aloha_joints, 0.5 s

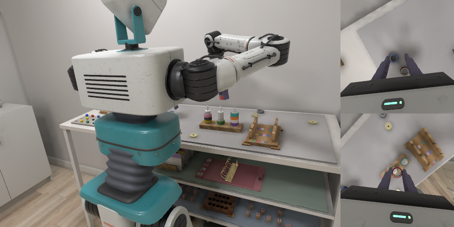R joints 98 30 -85 95 -92 101 -70, 495 -147 174, 12 -13 -98, -72 -70 0, 36. L joints 98 39 -107 88 -92 65 -145, 582 197 65, 26 -8 -96, -26 -97 1, 54. Torso joints 360. Base. Camera -515 -503 476, 79 52 -33, 52 -85 -9
[1.709, 0.675, -1.870, 1.534, -1.607, 1.132, -2.525, 0.42, 1.711, 0.523, -1.492, 1.665, -1.603, 1.770, -1.216, 0.28, 0.360, 0.000, 0.000, 0.000]

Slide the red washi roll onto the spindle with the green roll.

[1.691, 0.689, -1.871, 1.491, -1.596, 1.130, -2.585, 0.42, 1.619, 0.502, -1.542, 1.692, -1.685, 1.682, -1.173, 0.26, 0.360, 0.000, 0.000, 0.000]
